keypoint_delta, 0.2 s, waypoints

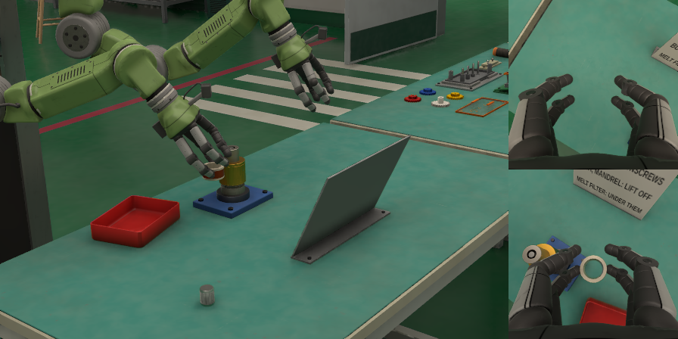R -92 569 1569, 61 79 -5, -8 0 -100, 34, tips 18 -25 147, 18 25 146, -18 27 147, -18 -27 147. L 131 522 1842, 50 87 -8, -19 2 -98, 61, tips 18 39 147, 18 -38 147, -18 -38 147, -18 38 147. Base. Camera 700, -1 35 94, 100 3 0

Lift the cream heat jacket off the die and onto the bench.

R485531462505500489494500481t500500500i500500500m500485496r500515496 L500500500500501496502500505t500500500i500500500m500500500r500500500 B500500500
